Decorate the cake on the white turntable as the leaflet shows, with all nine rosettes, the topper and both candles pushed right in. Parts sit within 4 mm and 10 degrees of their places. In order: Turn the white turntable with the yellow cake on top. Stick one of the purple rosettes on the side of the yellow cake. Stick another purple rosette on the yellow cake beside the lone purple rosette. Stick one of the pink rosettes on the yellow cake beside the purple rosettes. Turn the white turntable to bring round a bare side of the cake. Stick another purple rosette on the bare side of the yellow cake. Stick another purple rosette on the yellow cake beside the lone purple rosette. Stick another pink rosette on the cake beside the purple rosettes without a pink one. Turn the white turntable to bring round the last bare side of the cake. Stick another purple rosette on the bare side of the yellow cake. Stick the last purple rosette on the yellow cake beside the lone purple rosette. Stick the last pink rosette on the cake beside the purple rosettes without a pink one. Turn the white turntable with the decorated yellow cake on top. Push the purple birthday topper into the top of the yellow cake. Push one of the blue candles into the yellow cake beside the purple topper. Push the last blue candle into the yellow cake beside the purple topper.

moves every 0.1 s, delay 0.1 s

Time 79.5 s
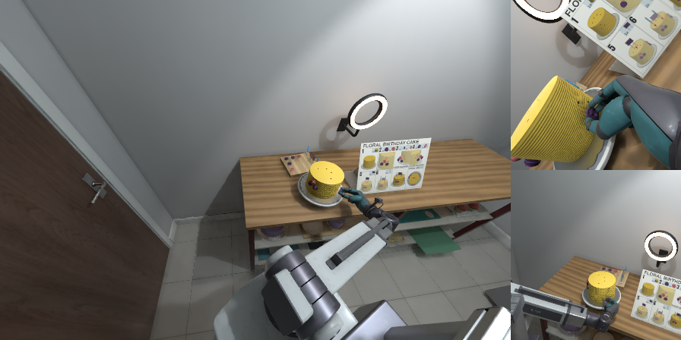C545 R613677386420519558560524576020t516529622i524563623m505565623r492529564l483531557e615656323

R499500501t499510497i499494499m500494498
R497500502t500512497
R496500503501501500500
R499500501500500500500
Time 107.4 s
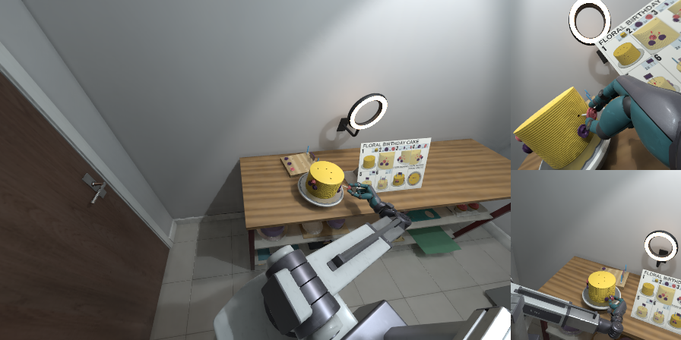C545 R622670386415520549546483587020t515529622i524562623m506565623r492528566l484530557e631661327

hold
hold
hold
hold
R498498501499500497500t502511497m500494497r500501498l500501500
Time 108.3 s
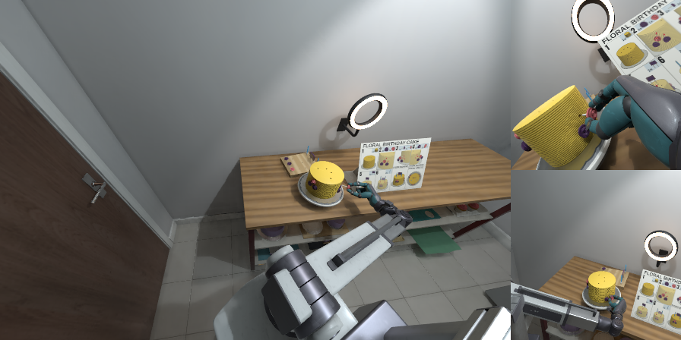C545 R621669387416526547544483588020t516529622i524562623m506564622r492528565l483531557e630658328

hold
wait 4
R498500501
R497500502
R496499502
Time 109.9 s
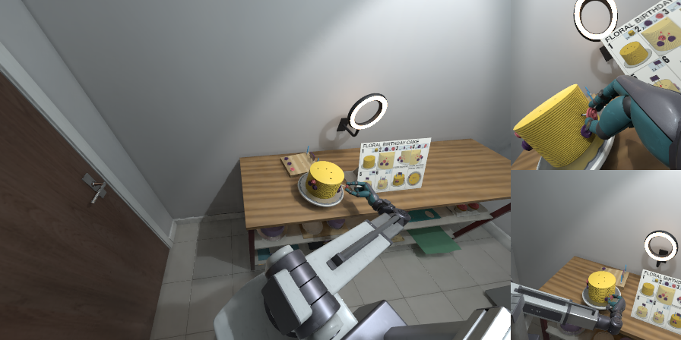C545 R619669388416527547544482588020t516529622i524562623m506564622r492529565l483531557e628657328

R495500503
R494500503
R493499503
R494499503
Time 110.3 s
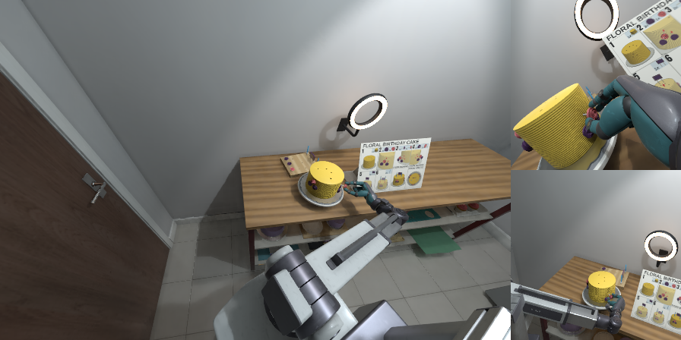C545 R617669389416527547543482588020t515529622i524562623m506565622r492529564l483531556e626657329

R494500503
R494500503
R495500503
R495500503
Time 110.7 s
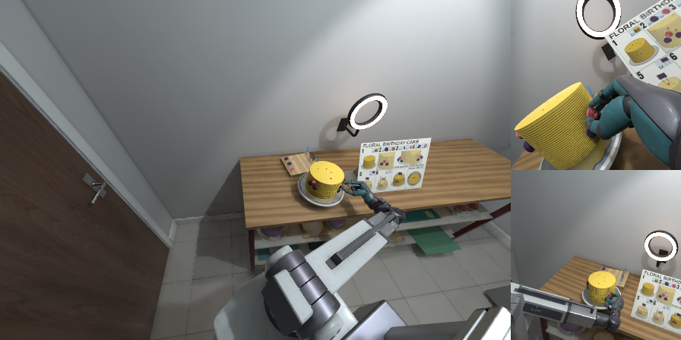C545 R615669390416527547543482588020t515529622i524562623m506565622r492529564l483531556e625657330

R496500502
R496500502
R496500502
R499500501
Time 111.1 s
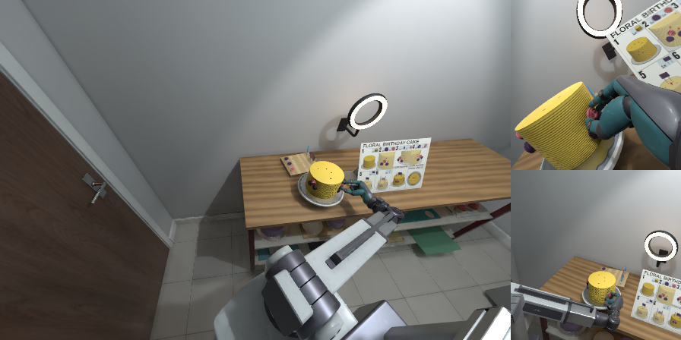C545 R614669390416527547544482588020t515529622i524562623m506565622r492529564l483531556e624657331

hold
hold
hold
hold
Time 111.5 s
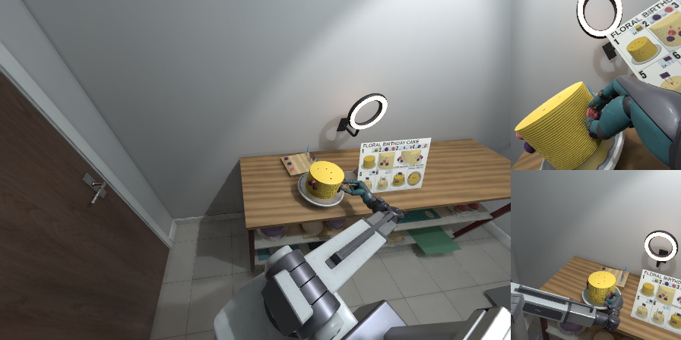C545 R614669390416527547543482588020t515529622i524562623m506565622r492529564l483531556e624657331

hold
Rt500510497i500496499m500495498
Rt500504499i500498500m500498500r500500499
Rt500499500i499500500m500501500r500500499l499500500
Ri499501500r499500500l499500500
Ri500501500r499500500l501500500
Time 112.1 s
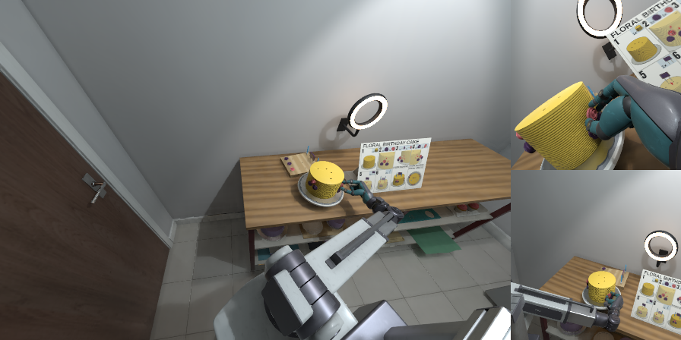C545 R614669390416527547543482588022t515527622i524563623m506566623r492529564l482531556e624657331

Rt500499500i500501500m500501500r501500500l501500500
Rt500498500i500502500m500502500r501500500
Rt500497500i500504500m500503500
Rt500498500i500502500m500501500
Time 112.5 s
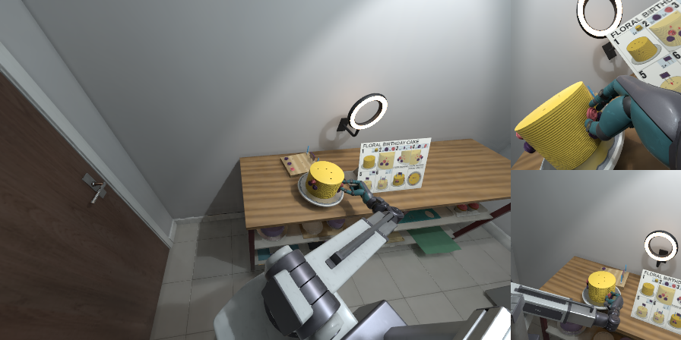C545 R614669390416527547543482588025t515526622i524565623m506567623r492529565l483531556e624657331

Rt501500500i500504500r499501504l500499505
Rt500501500m501500500r499501506l500500509
Ri500502500l500500508
Rt500501500r500500506l500501508
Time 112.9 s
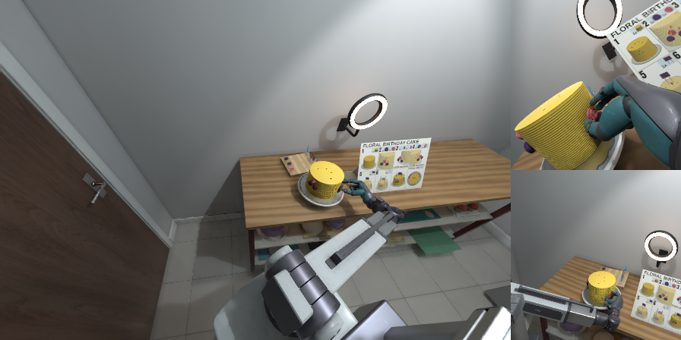C545 R614669390416527547543482588028t515525622i524569623m506568623r492530570l482531562e624657331

Rm500501500r500500505l500501505
Rr500501503l500502504
Rr500501502l500501502
R503499498499500499500t500496500i500504500m500504500r500501502l500501502
R509499495
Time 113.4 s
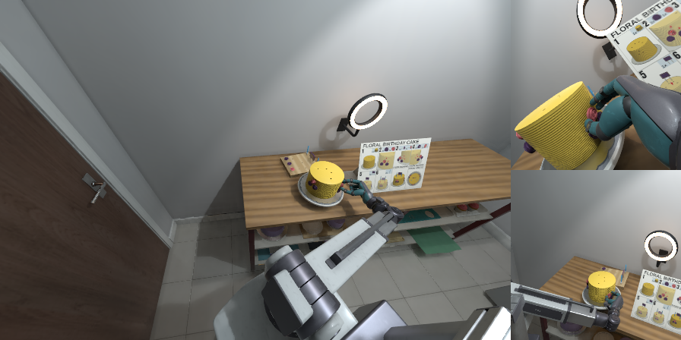C545 R614669390416527547543482588028t515526622i524569623m506569623r492531576l482532568e624657331

R513490493498499496500l500500502
R513477493496498492500
R503461496493497486500
R490449501492496483500
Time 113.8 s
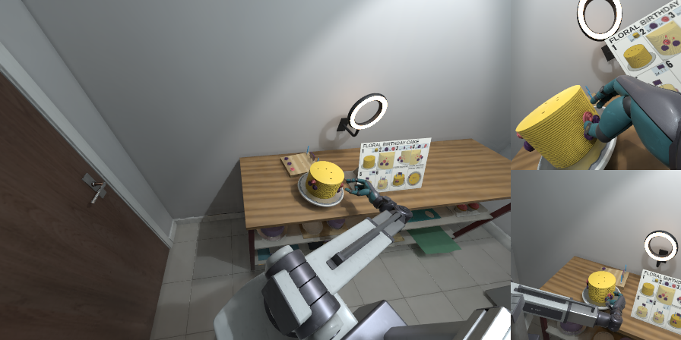C545 R619663387418536544540483590036t515522622i524573623m506573623r492531578l482532570e628644329

R475447509491495481500
R463451515490495480500
R453461520490495479500
R447472524490496479500
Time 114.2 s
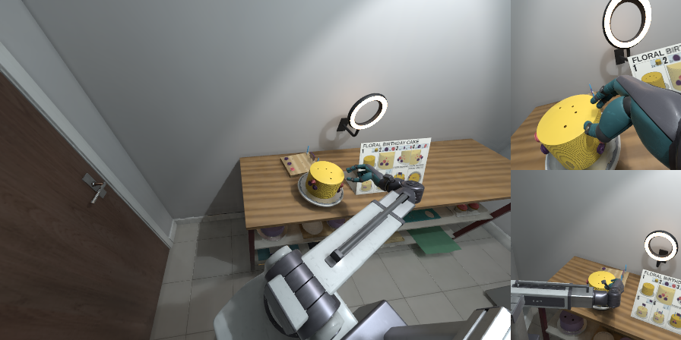C545 R608643391430564531530487595036t515522622i524573623m506573623r492531578l482532570e613615337

R443485526490496479500
R440495526490495479500
R440505524490494478500
R442513522489494477500
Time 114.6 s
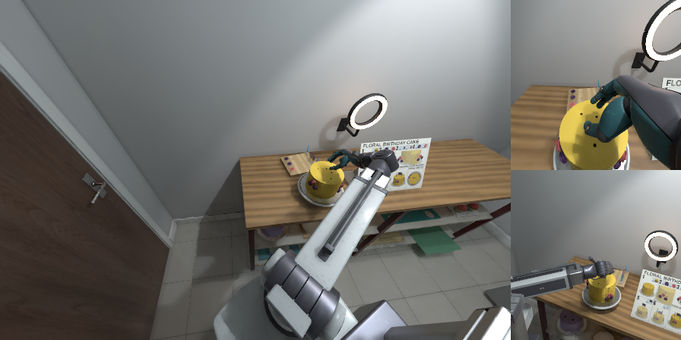C545 R585639401452586515520495598036t515522622i524573623m506573623r492531578l482532570e587602349

R445520519488495476500
R451524516488495476500
R460527510489494476500
R466529506488494475500
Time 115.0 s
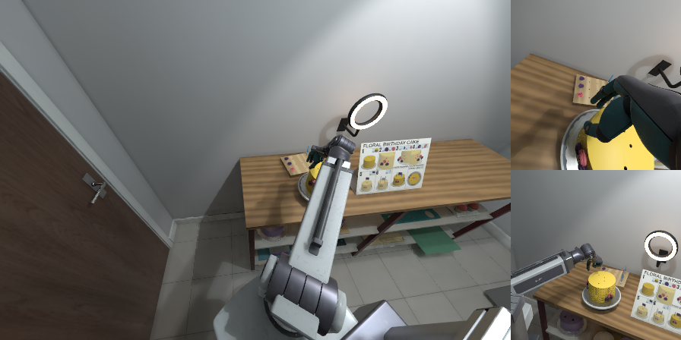C545 R567647408480598498513505599036t515522622i524573623m506573623r492531578l482532570e566602359

R476529502488495475500
R483531499488494475500
R492533495488494475500
R499536492488494475500
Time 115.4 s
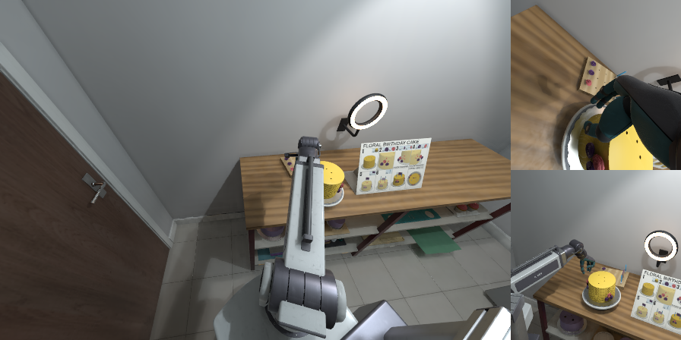C545 R558660410516597480508519598036t515522622i524573623m506573623r492531578l482532570e546609368

R506536492489495478500
R510535494491496482500
R510528496493497487500
R508521497495498491500
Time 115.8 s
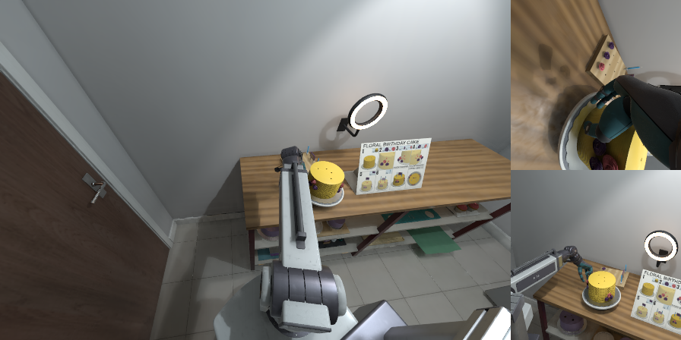C545 R562676406549581468509532594036t515522622i524573623m506573623r492531578l482532570e535626371

R505512499
hold
hold
hold
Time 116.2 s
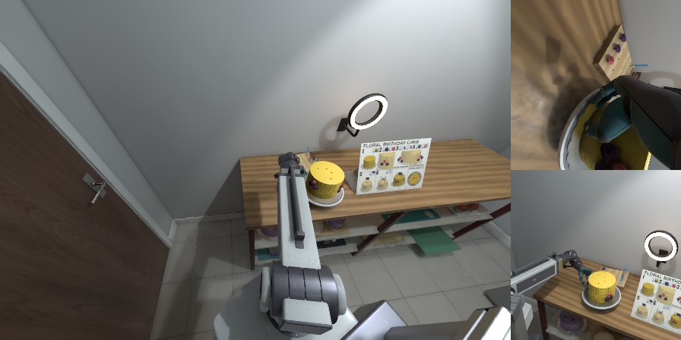C545 R564680405554577466510535593036t515522622i524573623m506573623r492531578l482532570e535629372

R500501501
R500503501
R499504500
R500500501
R500499501
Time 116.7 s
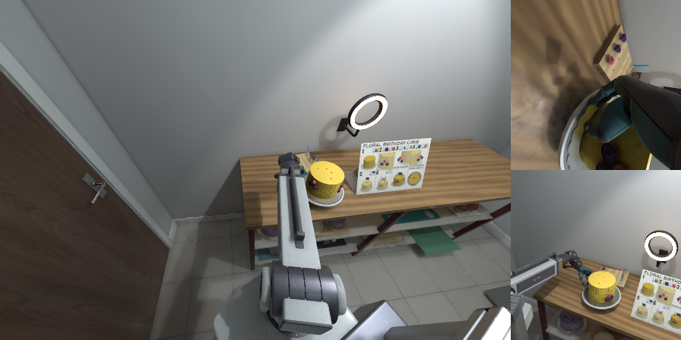C545 R563680403553577465512534593035t515522622i523571623m506573623r492531578l482532570e533628371

hold
hold
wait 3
R500501504500502499500
R501503508500505499500
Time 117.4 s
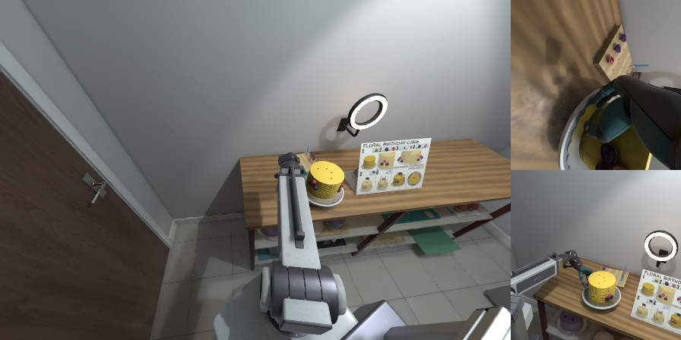C545 R564681405554577466510535593036t515522622i524573623m506573623r492531578l482532570e535629372

R502503513500508500500
R503502516500511500500
R506502520500514500500i501504500
R508502522500517500500
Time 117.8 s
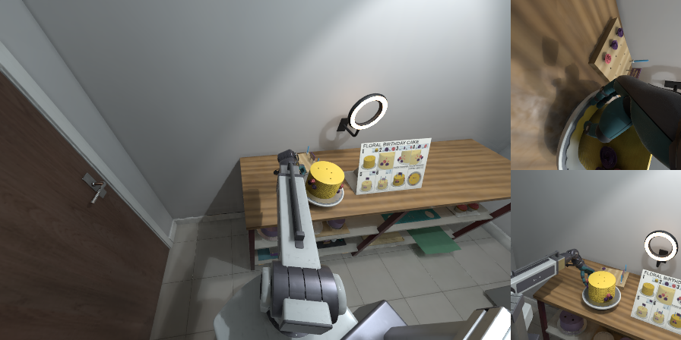C545 R564680408550577460522534591034t515522622i523570623m506573623r492531578l482532570e534629378

R511501524500518500500i501506500
R513501523500519500500
R515501523500519500500i501507501
R516501521499519499500
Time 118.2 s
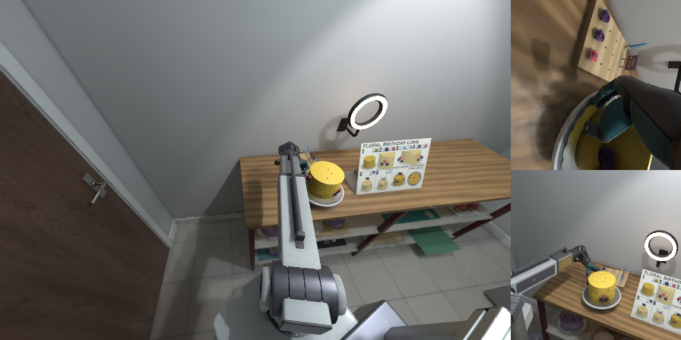C545 R569681419536577448546534582035t515522622i523571622m506573623r492531578l482532570e539630399

R517502518499518499500i501507501
R518502516500517500500
R516502512500514500500
R514502509500511500500i501507500
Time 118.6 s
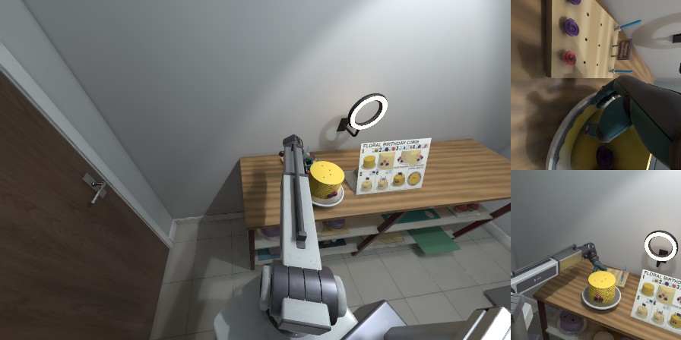C545 R575680424521577440566534567035t515522622i523572623m506573623r492531578l482532570e546629411

R510502506500508500500
R507501504499506500500i502506500
R503501502499503500500
hold
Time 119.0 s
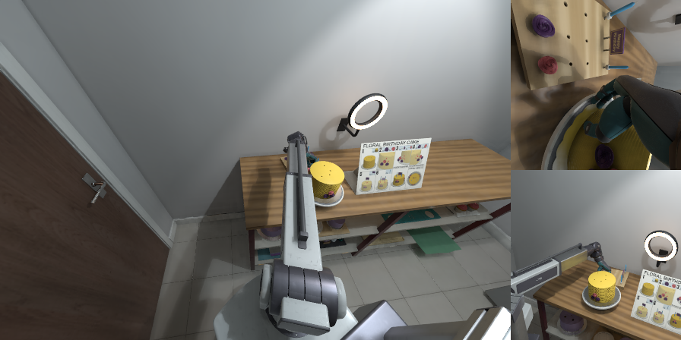C545 R579681428516577438572534560036t515522622i523574623m506573623r492531578l482532570e550630416

R499502501
R499502501500500500500
hold
R497497502500499500500i502504501
R495492504499497500500
R485492502499492499500i501500500
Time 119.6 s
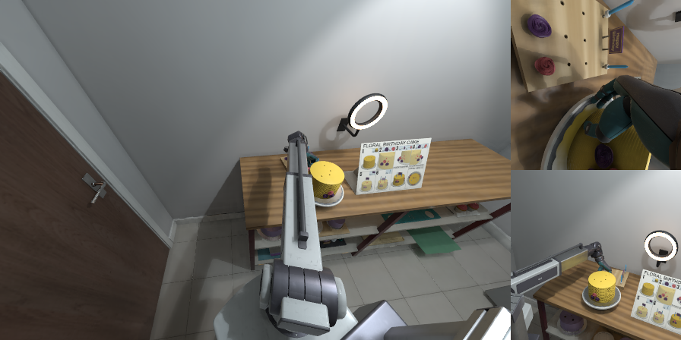C545 R579679427515577438573533559037t515522622i524576623m506573623r492531578l482532570e549628415

R474496498498486498500i499496499
R467499487497479496500
R466502475497475496500i499497500
R473503465497475496500
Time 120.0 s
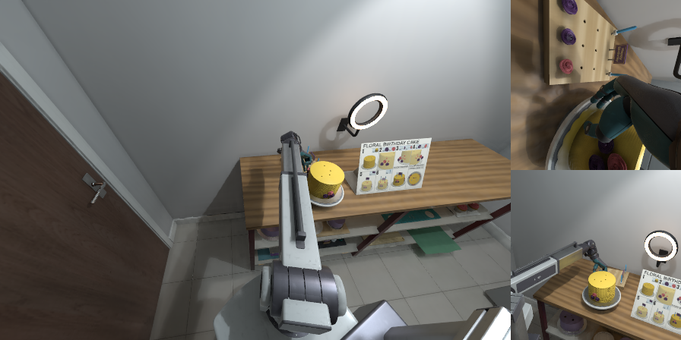C545 R570678427530575441560533572037t515522622i524574623m506573623r492531578l482532570e539628410

R483503462497477497500
R492503469498481497500
R498503480499486498500
R500504490499491499500
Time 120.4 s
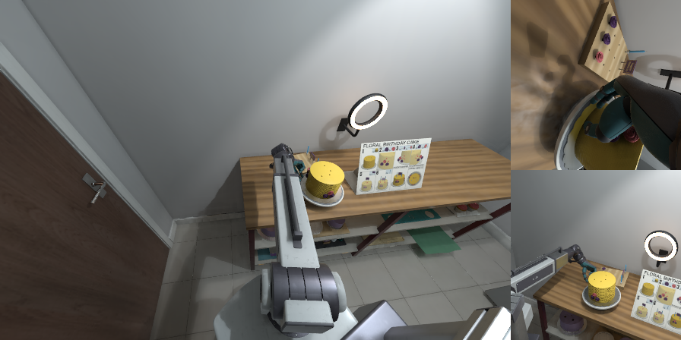C545 R563679412554570454533533588036t515522622i524573623m506573623r492531578l482532570e529631384

R501504496499495499500
R501503500499497500500
hold
hold
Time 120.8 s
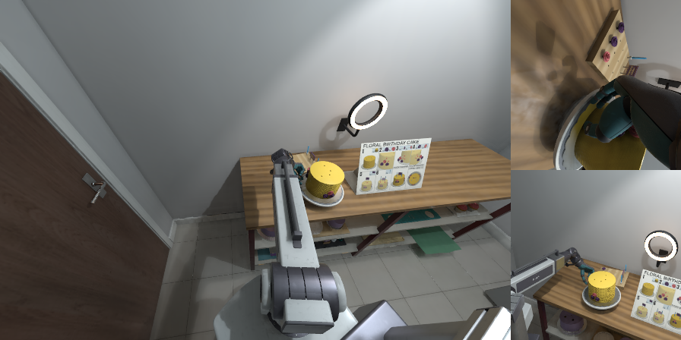C545 R564681410558569457526534590036t515522622i524573623m506573623r492531578l482532570e529632382

hold
R499501500
R499503500
R500504501
R500499501i500502500
